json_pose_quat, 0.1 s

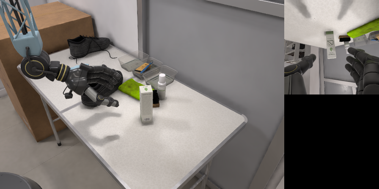R 661 267 172, 81 22 -54, -18 97 13, 96, tips 0 -62 176, 30 58 178, 0 58 178, -30 58 178. Camera 823 -417 675, -6 80 -60, 100 6 -2
{"arm": {"position": [0.661, 0.267, 0.172], "rotation": [0.469, -0.049, 0.876, 0.101], "gripper": 0.096, "thumb": [0.000, -0.062, 0.176], "index": [0.030, 0.058, 0.178], "middle": [0.000, 0.058, 0.178], "ring": [-0.030, 0.058, 0.178]}}

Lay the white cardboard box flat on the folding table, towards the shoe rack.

{"arm": {"position": [0.669, 0.269, 0.154], "rotation": [0.536, -0.073, 0.838, 0.076], "gripper": 0.097, "thumb": [0.000, -0.060, 0.176], "index": [0.030, 0.059, 0.178], "middle": [0.000, 0.059, 0.178], "ring": [-0.030, 0.059, 0.178]}}
